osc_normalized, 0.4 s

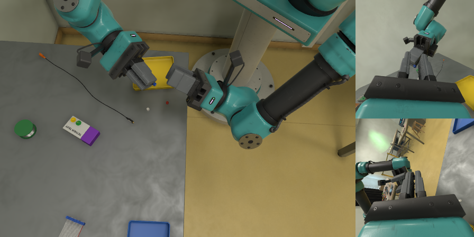R 744 18 1009, 13 97 -23, 64 -25 -72, 7. L 695 58 1015, 41 -81 41, -57 -58 -58, 22. Camera 962 254 1533, -34 -22 -91, -64 77 5

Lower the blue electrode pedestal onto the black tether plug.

[-0.162, -0.041, 0.181, 0.243, 0.096, 0.031, 1.00, 0.011, -0.020, 0.014, 0.000, 0.000, 0.000, 0.54]
